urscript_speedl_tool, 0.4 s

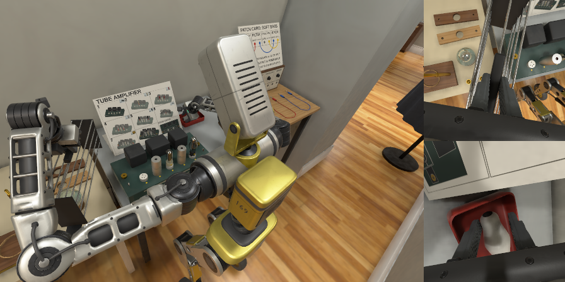R -69 848 1105, -34 85 40, -51 -52 68, 43. L -372 509 453, -9 91 41, 98 0 22, 16. Base. Camera 885, 8 68 73, 99 -12 0

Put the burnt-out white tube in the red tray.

speedl(in_tool([-0.016, -0.011, -0.129, 0.06, -0.02, 0.22]), a=5) # right
rq_move(155) # right
speedl(in_tool([0.000, 0.000, 0.000, 0.00, 0.00, 0.00]), a=5) # left
rq_move(254) # left
set_base([0.000, 0.000, 0.000])
